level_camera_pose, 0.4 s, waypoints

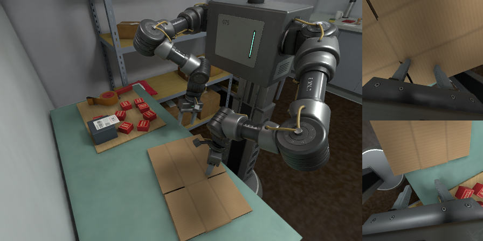R 13 601 748, -22 97 -9, -90 -24 -36, 60. L 110 668 530, -18 98 4, 24 0 97, 60. Base. Camera 695, -1 62 78, 100 2 0
R503650437478597491410476464060 L528667382482598504524500597060 B500500500

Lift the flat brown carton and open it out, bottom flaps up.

L524668384483598505524499597060
